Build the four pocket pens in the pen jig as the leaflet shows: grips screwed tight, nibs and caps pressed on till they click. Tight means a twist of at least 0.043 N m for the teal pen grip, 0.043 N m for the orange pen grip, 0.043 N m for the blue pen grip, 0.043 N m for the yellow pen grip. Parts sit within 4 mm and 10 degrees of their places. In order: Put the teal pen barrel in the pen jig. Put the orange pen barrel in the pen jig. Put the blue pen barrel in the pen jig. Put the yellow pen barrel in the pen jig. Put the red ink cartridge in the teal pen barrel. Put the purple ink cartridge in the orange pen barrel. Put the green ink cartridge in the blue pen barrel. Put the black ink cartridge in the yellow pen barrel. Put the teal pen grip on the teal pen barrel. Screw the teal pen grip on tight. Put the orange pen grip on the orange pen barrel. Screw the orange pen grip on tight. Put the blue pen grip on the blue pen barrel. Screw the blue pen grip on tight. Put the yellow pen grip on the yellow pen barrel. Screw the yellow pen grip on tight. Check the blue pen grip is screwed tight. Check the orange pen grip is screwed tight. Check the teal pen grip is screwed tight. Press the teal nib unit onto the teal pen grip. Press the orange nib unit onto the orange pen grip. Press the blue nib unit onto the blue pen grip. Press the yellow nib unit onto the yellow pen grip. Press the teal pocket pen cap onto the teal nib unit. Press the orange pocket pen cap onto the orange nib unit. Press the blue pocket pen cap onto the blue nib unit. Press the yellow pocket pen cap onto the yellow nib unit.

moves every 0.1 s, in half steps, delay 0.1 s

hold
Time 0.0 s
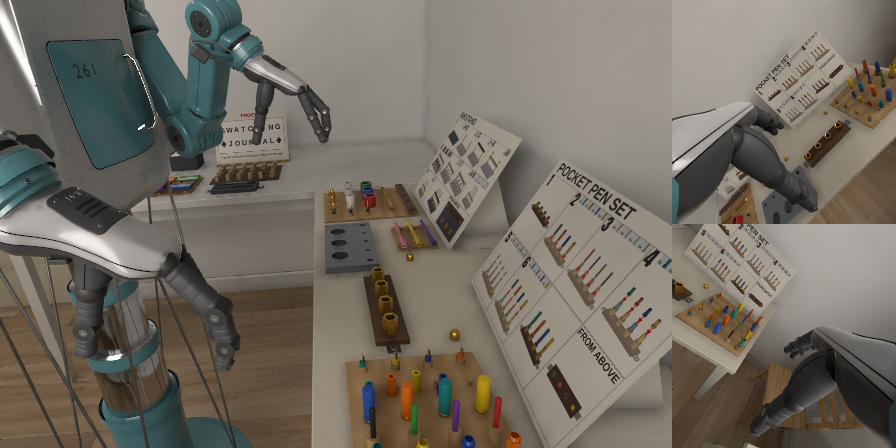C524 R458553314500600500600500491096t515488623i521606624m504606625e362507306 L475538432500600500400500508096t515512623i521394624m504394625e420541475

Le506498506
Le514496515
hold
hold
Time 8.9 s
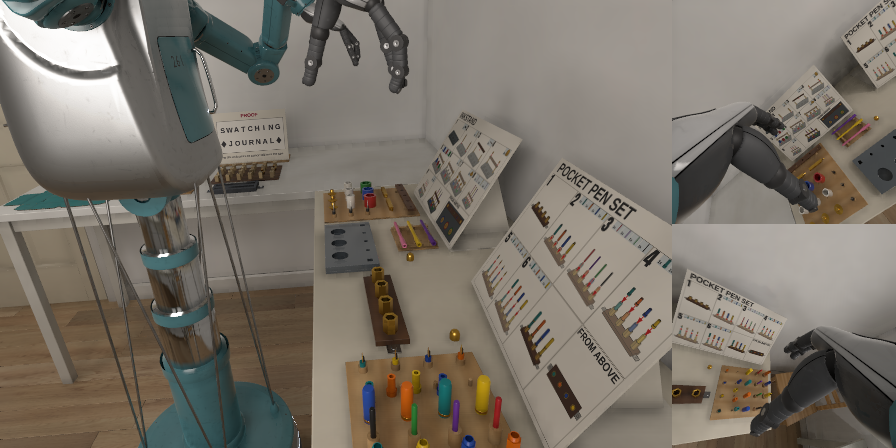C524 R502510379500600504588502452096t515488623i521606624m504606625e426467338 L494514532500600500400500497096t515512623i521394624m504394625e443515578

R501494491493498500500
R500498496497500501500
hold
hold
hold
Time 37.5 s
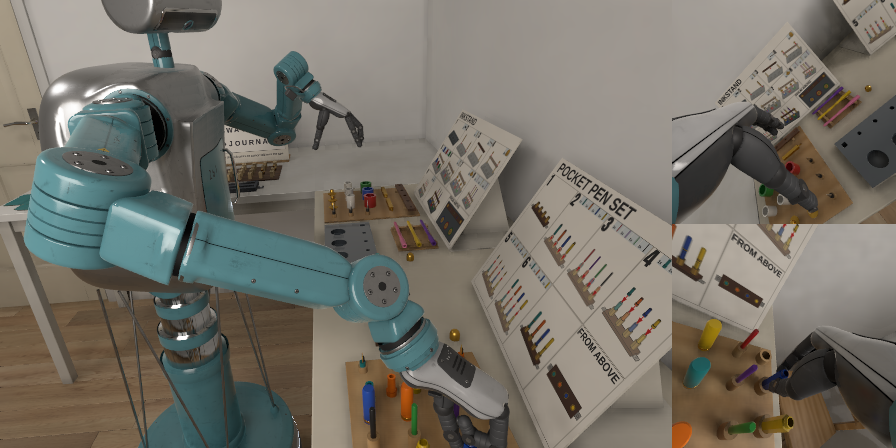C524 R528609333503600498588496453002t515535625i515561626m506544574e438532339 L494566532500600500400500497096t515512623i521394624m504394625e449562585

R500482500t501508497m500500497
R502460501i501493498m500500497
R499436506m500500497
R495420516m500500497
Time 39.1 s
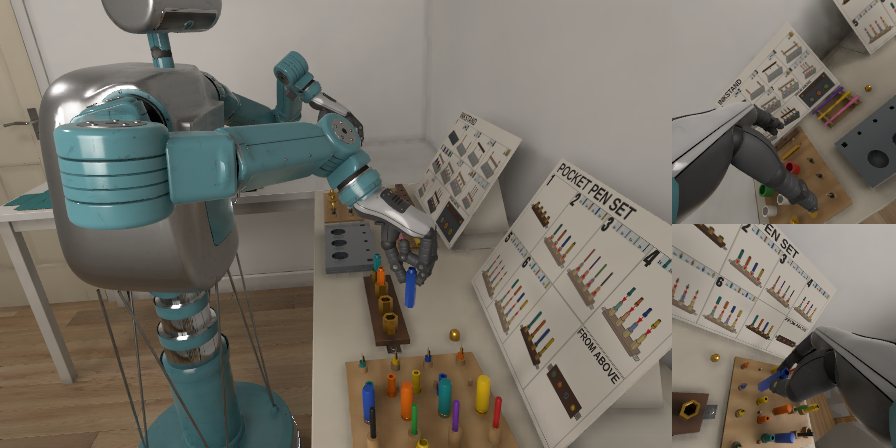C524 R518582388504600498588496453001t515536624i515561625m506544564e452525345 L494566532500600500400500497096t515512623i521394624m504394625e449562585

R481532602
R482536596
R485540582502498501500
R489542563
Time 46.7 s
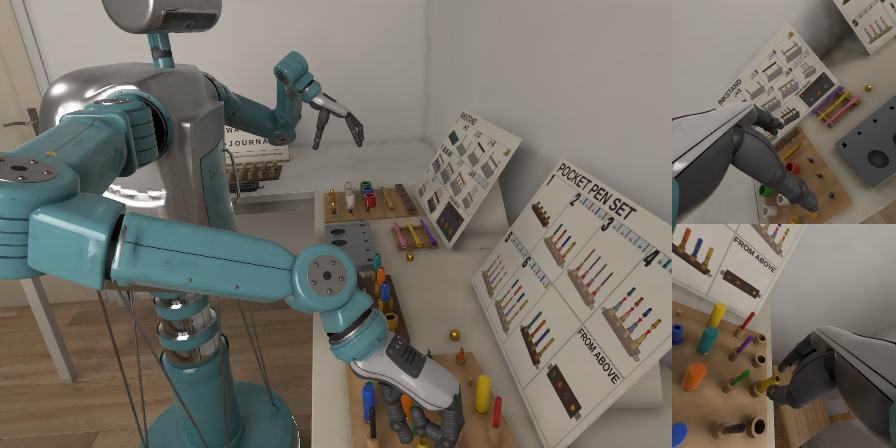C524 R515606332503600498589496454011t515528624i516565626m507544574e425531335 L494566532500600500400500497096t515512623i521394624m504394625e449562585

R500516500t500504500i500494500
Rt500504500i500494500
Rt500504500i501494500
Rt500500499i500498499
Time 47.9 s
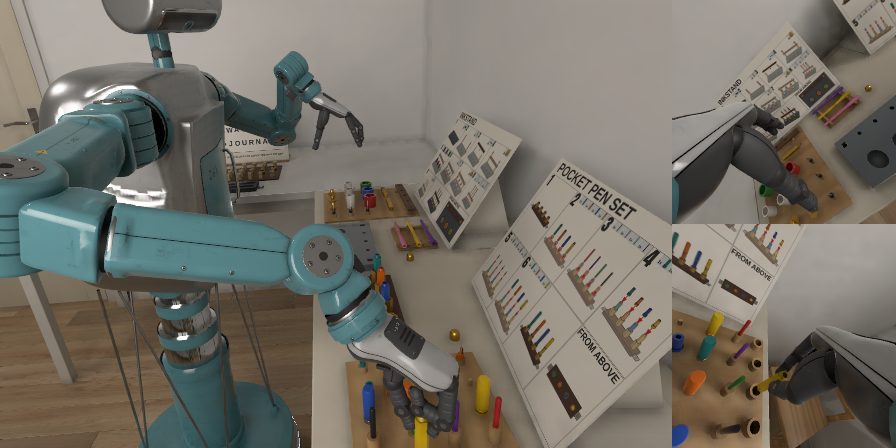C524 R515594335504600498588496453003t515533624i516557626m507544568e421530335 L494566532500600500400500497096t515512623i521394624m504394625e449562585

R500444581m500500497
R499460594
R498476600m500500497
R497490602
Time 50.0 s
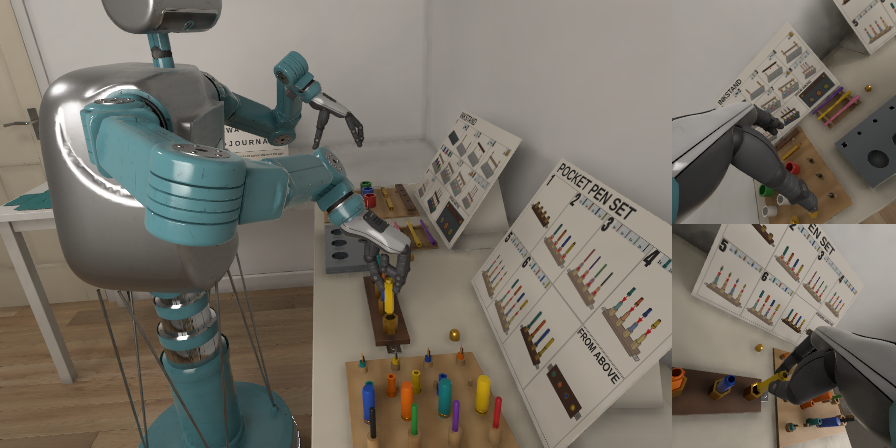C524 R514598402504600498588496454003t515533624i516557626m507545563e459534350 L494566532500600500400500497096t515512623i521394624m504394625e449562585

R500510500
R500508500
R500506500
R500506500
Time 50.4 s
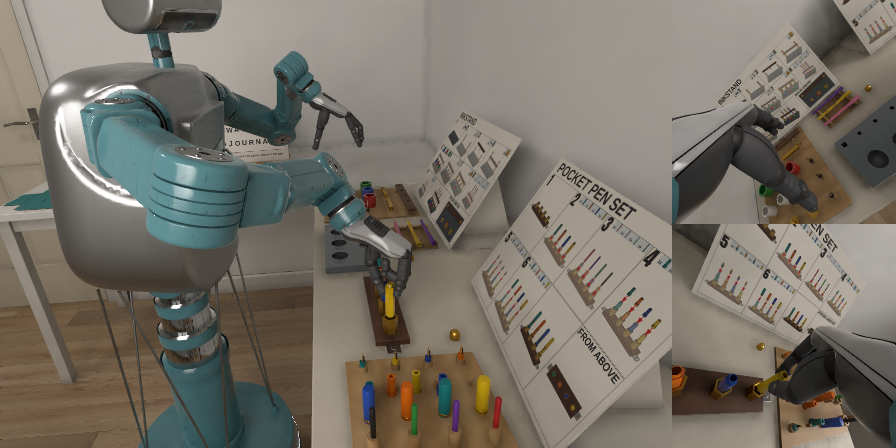C524 R514600402504600498588496454003t515533624i516557626m507545563e460535350 L494566532500600500400500497096t515512623i521394624m504394625e449562585

R500506500
R500504500
R500504500
R500506500
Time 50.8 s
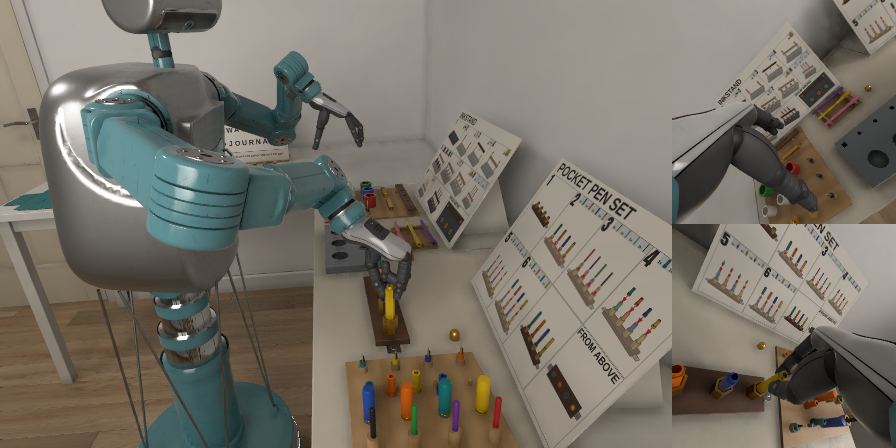C524 R514601402504600498588496454003t515533624i516557626m507545563e460535350 L494566532500600500400500497096t515512623i521394624m504394625e449562585

R500508500
R500510500
R500510500
R500510500
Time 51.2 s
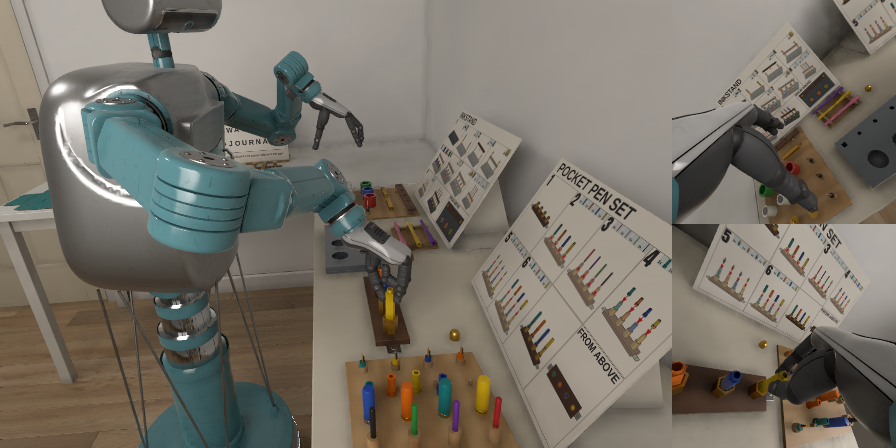C524 R514603402504600498589496454003t515533624i516557626m507545563e460536351 L494566532500600500400500497096t515512623i521394624m504394625e449562585

R500510500
R500510500
R500510500
R500510500
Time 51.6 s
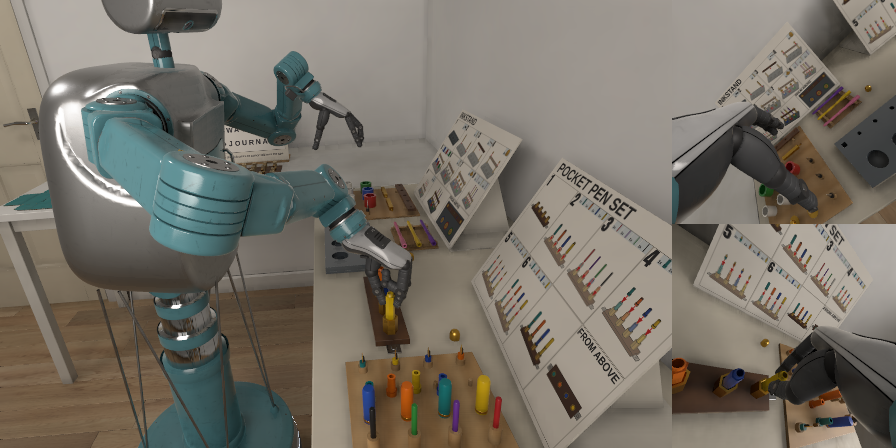C524 R514605402504600498588496454003t515533624i516557626m507545563e460537351 L494566532500600500400500497096t515512623i521394624m504394625e449562585

R500510500
R500510500
R500510500
R500508500
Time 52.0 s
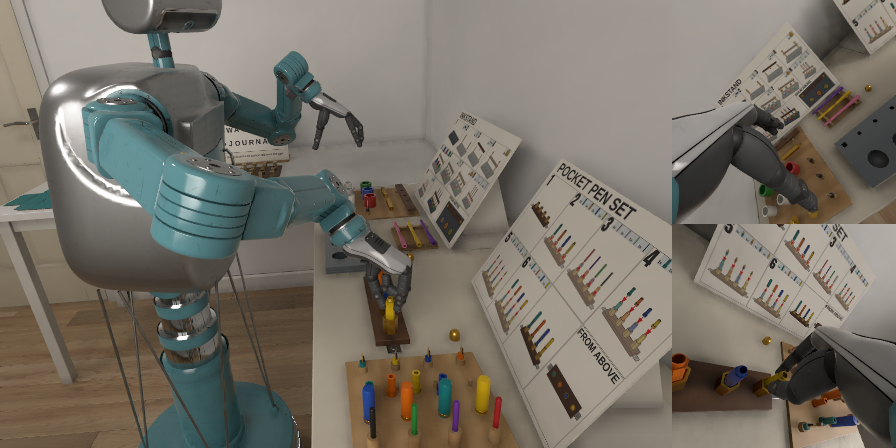C524 R514607402504600498588496454003t515533624i516557626m507545563e460538351 L494566532500600500400500497096t515512623i521394624m504394625e449562585

hold
hold
R500498500t501506499i501494498
Rt500502499i500498499
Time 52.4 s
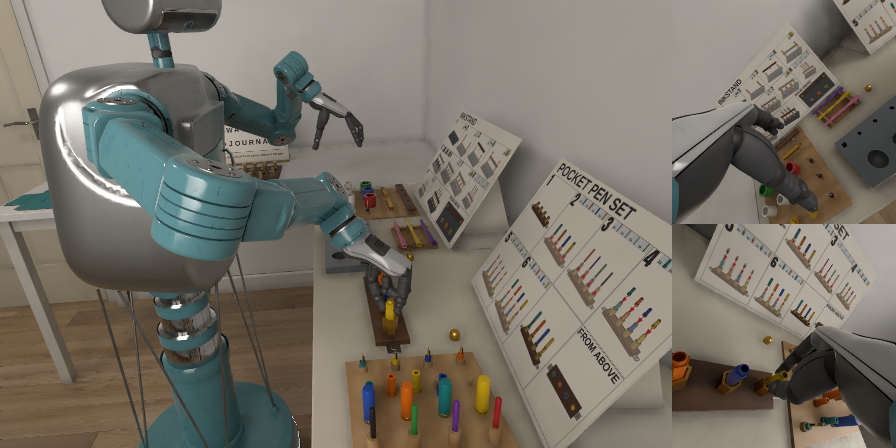C524 R514608402504600498589496454004t515533624i516557626m507545563e460538351 L494566532500600500400500497096t515512623i521394624m504394625e449562585

Rt500499500i500501500
Rt500499500i500501500
Rt500498500i500502500
R500496500t500501500i500500499
R500482500t500497500i499503500
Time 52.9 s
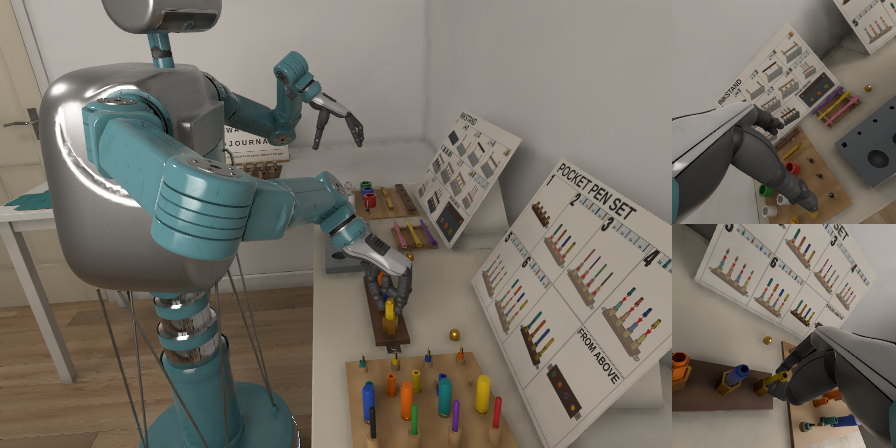C524 R514607402504600498588496454007t515531624i516559626m507545563e460538351 L494566532500600500400500497096t515512623i521394624m504394625e449562585

R500466500t500497500i499504500
R503456495i499504500m500500501e495474493
R507454483t501500500i500503500m500498504
R518456460501500503500t500502500m500499503
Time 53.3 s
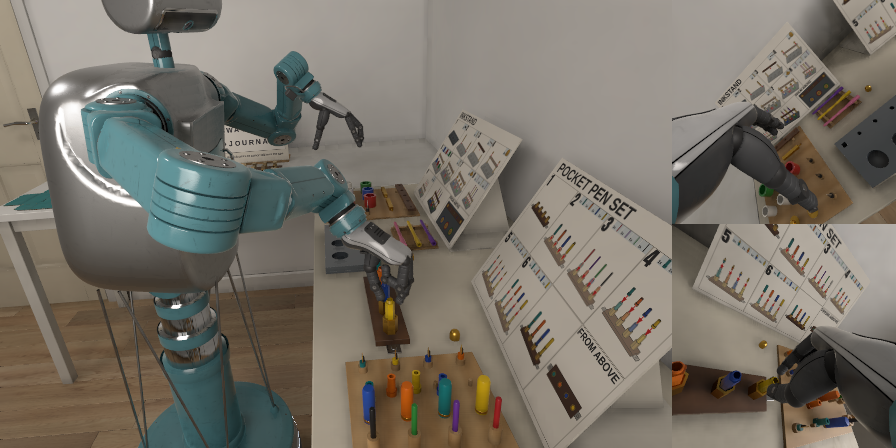C524 R515600402504600498588496454011t515528625i515563626m507545564e459533350 L494566532500600500400500497096t515512623i521394624m504394625e449562585

R530462436m499499507
R540468419m499500505
R543474409
R546478404502500501500m500500502
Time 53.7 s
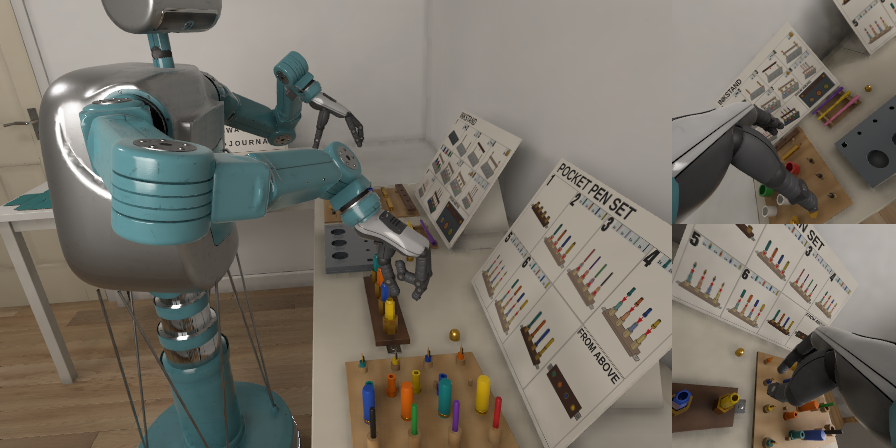C524 R522592387502600499589497454009t515530625i515564626m506543570e450530344 L494566532500600500400500497096t515512623i521394624m504394625e449562585

R547482402m500500502
R545488401499500502500m500500502
R547494402m500500502
R546500404500500500500m500500502
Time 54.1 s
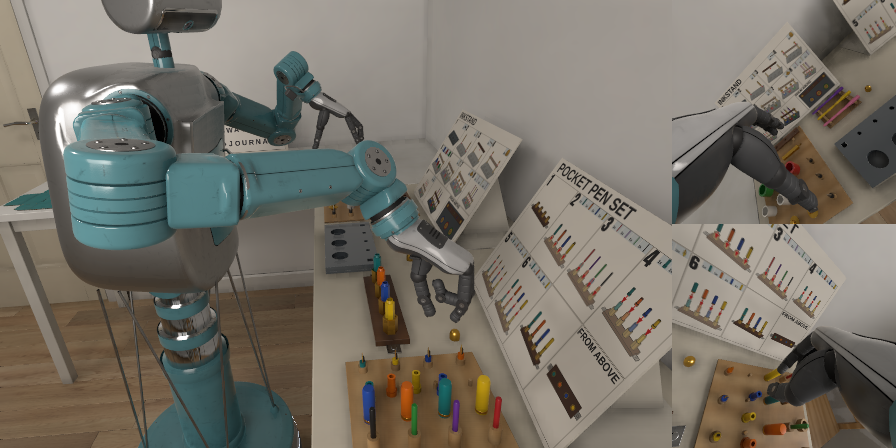C524 R531589366501600499589499454009t515530625i515564626m506543573e445529341 L494566532500600500400500497096t515512623i521394624m504394625e449562585

R544506408i500499500
R535516423500502500500e510498506
R526524446
R514528471500500500500
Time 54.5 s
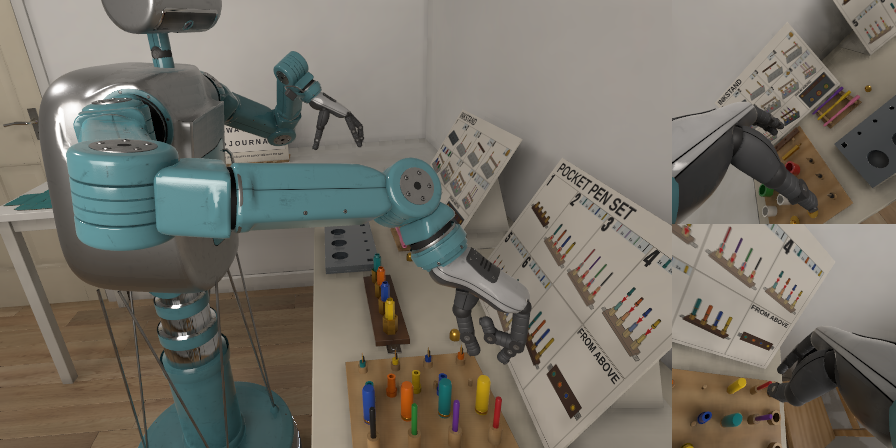C524 R540591347500600500588500453009t515530625i516564626m506543574e448529343 L494566532500600500400500497096t515512623i521394624m504394625e449562585

R505530491
R501520498
hold
hold
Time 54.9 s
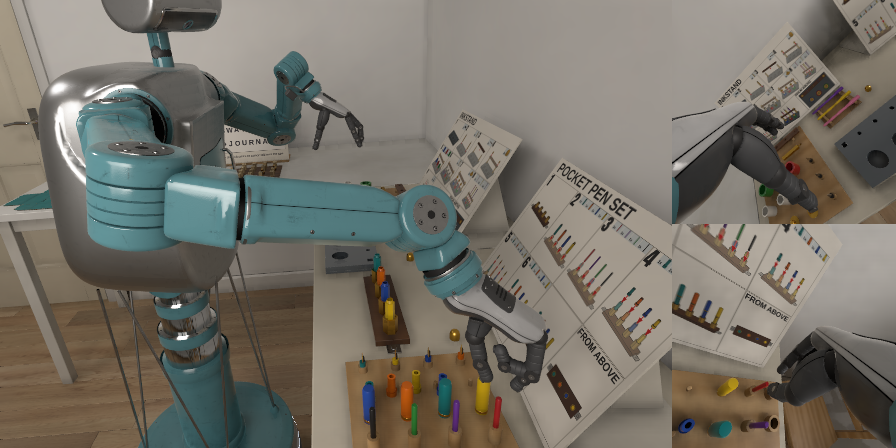C524 R541596345500600500589500454009t515530625i516564626m506543574e449531343 L494566532500600500400500497096t515512623i521394624m504394625e449562585

hold
R497512501
R497524501
R500530500
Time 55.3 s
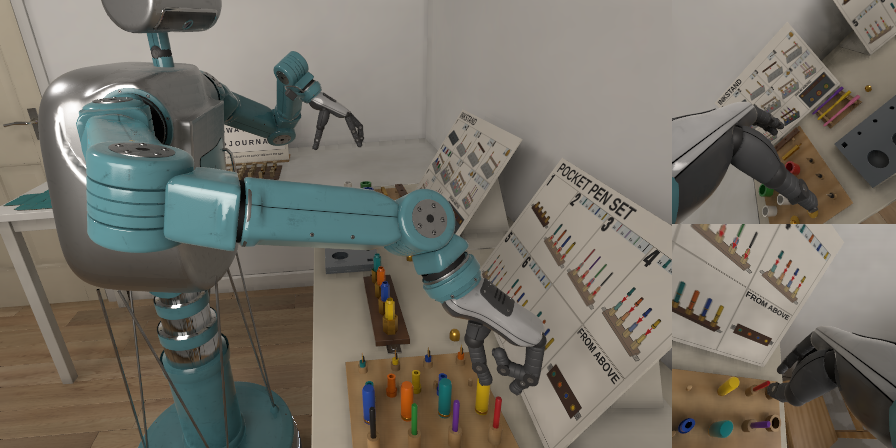C524 R540598345500600500588500453009t515530625i516564626m506543574e449532343 L494566532500600500400500497096t515512623i521394624m504394625e449562585

R502530501t500503500i500496500
R500530500t500505500i500494500
R500524500t500505500i500494500
R500512500t500505500i501493500
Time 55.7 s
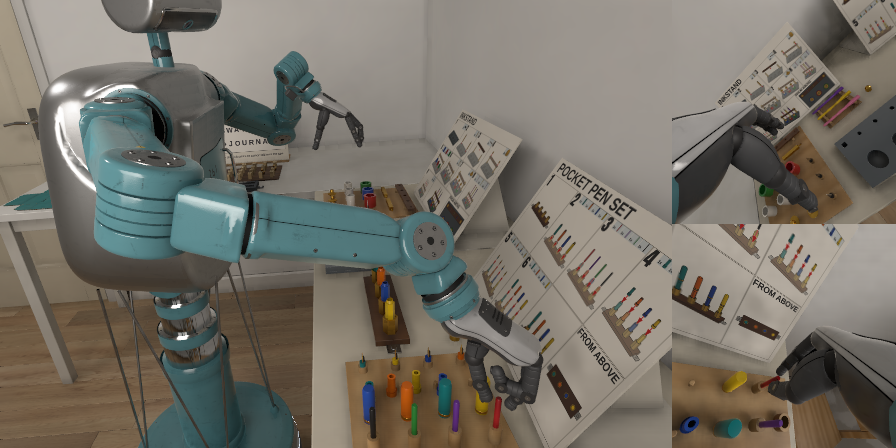C524 R541604345500600500588500453002t515534625i516559626m506543574e450534344 L494566532500600500400500497096t515512623i521394624m504394625e449562585

R500504500t500505500i501493500
Rt500505500i501493499
Rt500503499i501495498
Rt501508497i502492497m500500498
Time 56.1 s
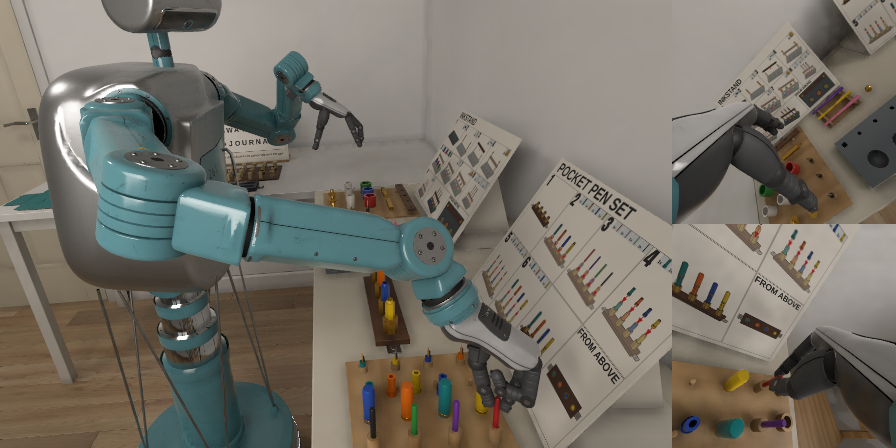C524 R541605345500600500588500453000t515536625i516555626m506543574e450534344 L494566532500600500400500497096t515512623i521394624m504394625e449562585

R500498500t501512495i502488495m500500497
R500480500t501513495m500500497
R499460502i501487496m500500497
R498442508m500500497
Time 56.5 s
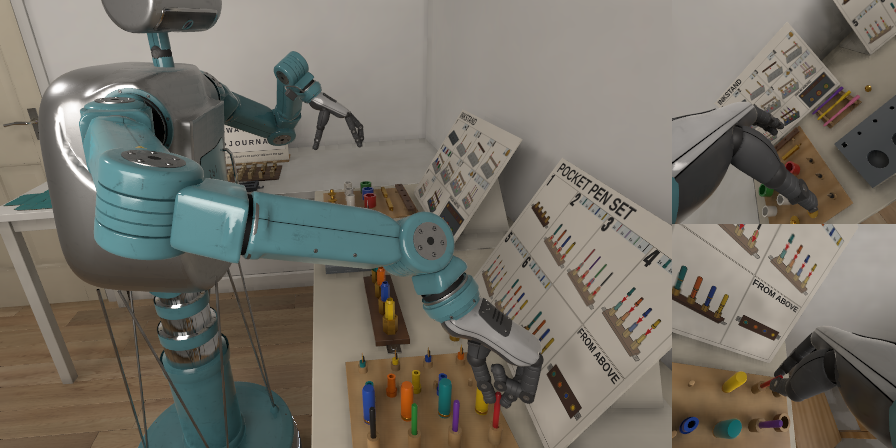C524 R541601345500600500588500453000t515537624i516554626m506543571e449533343 L494566532500600500400500497096t515512623i521394624m504394625e449562585

R495432520t502512496i502487495m500500497
R486434548
R478440575m500500497
R473452591
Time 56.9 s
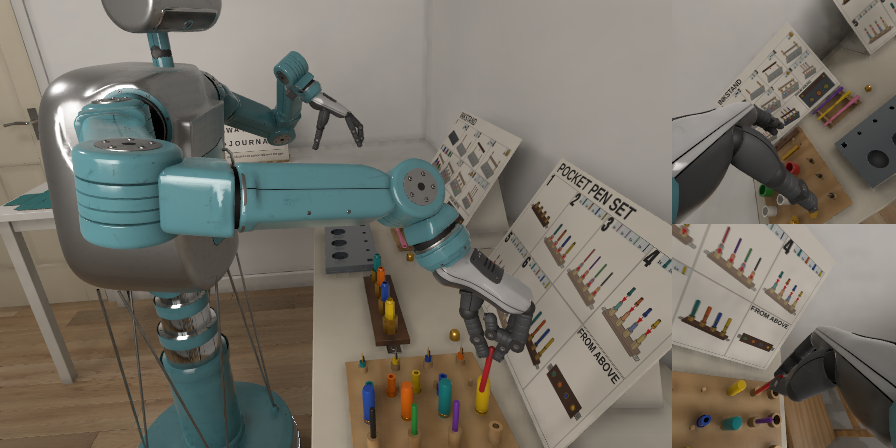C524 R538587355500600500588500453000t515537624i516554626m506543567e447529342 L494566532500600500400500497096t515512623i521394624m504394625e449562585

R471462599m500500497e509482505
R470472605e523482513
R469476607m500501498
R470482605
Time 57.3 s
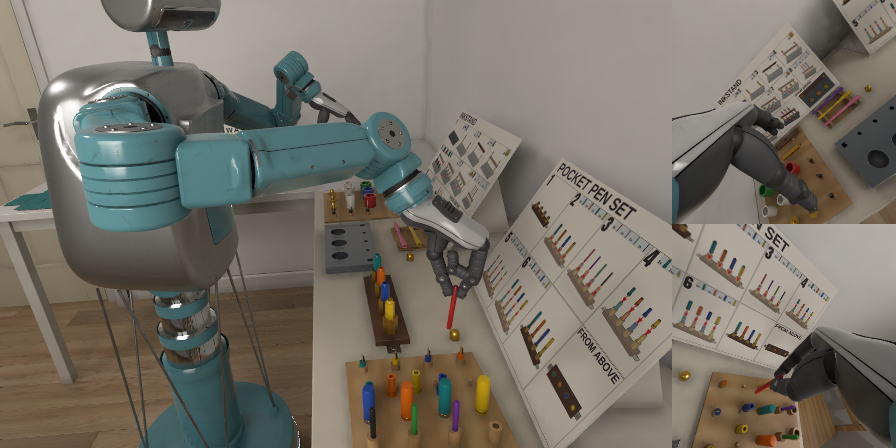C524 R531580377501600500588499453000t515537624i516554626m506544564e451526344 L494566532500600500400500497096t515512623i521394624m504394625e448562585

R470486605
R469488607
R468492608e553484540
R469494607e559486550
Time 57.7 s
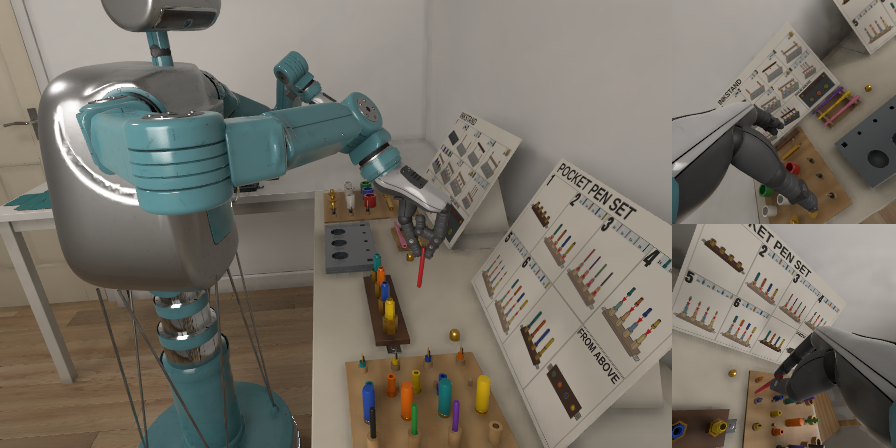C524 R525577401501600500588500453000t515537624i516554626m506545564e461524351 L494566532500600500400500497096t515512623i521394624m504394625e449562585

R469496607e561492558
R469498607e563494571
R469502607
R470508605
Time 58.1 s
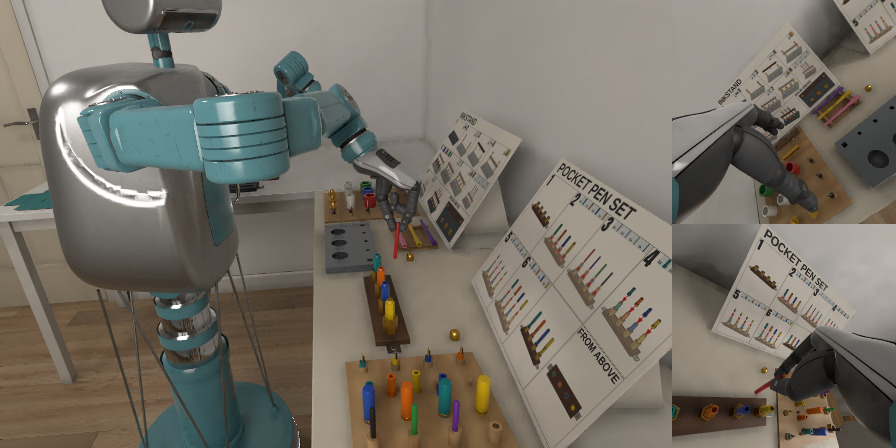C524 R518577424500600500588500453000t515537624i516554626m506545564e474522366 L494566532500600500400500497096t515512623i521394624m504394625e449562585

R469514602
R473518586
R481522565e528500564
R490526538e516490541
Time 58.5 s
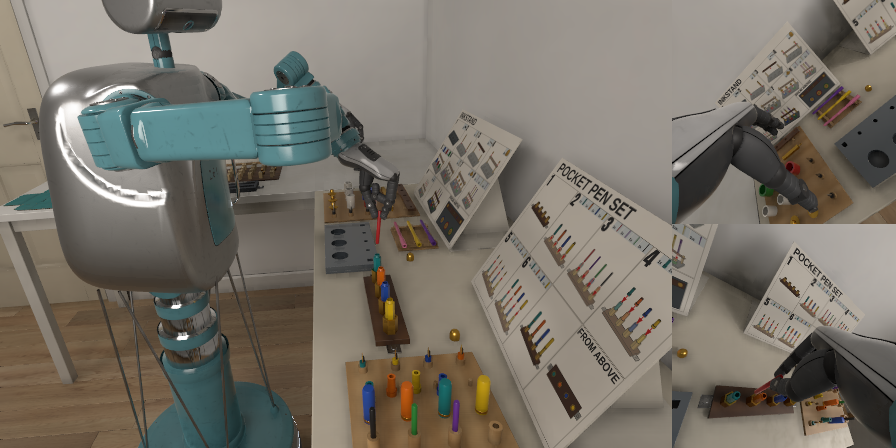C524 R513580443500600500588500453000t515537624i516554626m506545564e484523382 L494566532500600500400500497096t515512623i521394624m504394625e449562585

R496526514e506494517
R499516502
R500506500
hold
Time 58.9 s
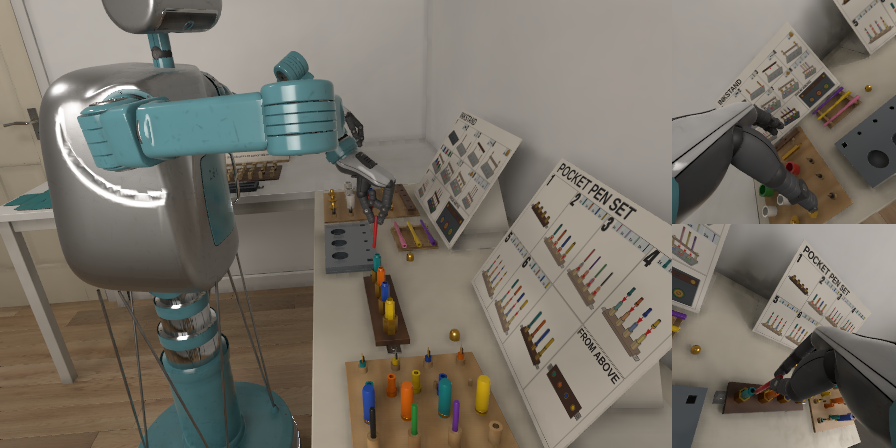C524 R512584445500600500588500453000t515537624i516554626m506545564e485523385 L494566532500600500400500497096t515512623i521394624m504394625e449562585

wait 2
R503502499t503512496m500501499
R505504499
R507506500
R505506499
